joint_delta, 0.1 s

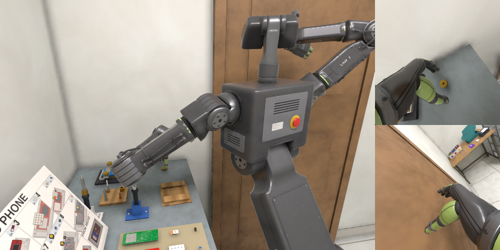R joints 34 144 30 141 -81 115 15, 216 -384 585, 82 -55 -14, -57 -80 -20, 96, tips 15 -12 123, 21 106 124, 4 106 125, -13 107 122, -28 104 102. L joints 19 58 -38 124 32 -66 43, 420 246 44, 0 1 -100, -99 17 0, 80, tips 15 2 124, 24 -91 125, 6 -95 126, -10 -40 66, -21 -39 60. Torso joints 434. Base. Camera -529 609 578, 84 -45 -32, -48 -88 -2

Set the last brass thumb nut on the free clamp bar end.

L480489491476474528499478t500488500i500511500m500512500r500500500l501500499 B500500500
